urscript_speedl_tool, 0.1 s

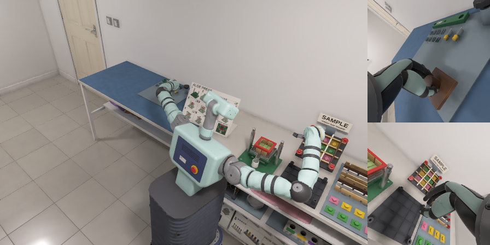R 688 927 991, 0 100 -1, 71 1 71, 17, tips 13 24 105, 20 54 105, 5 54 105. L -98 1165 1868, 0 100 0, 59 0 -81, 23, tips 13 -21 104, 18 -58 105, 3 -57 105. Base. Camera 1240, 2 61 79, 100 -3 0

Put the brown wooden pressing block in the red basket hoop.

speedl(in_tool([0.000, 0.000, 0.000, 0.00, 0.00, 0.00]), a=5) # right
rq_move(199) # right
set_thumb([0.000, 0.000, 0.000]) # right
set_index([0.000, 0.000, 0.000]) # right
set_middle([0.000, 0.000, 0.000]) # right
speedl(in_tool([-0.002, 0.060, -0.078, -0.01, -0.01, 0.17]), a=5) # left
rq_move(227) # left
set_thumb([0.000, 0.000, 0.000]) # left
set_index([0.000, 0.000, 0.000]) # left
set_middle([0.000, 0.000, 0.000]) # left
set_base([0.000, 0.000, 0.00])
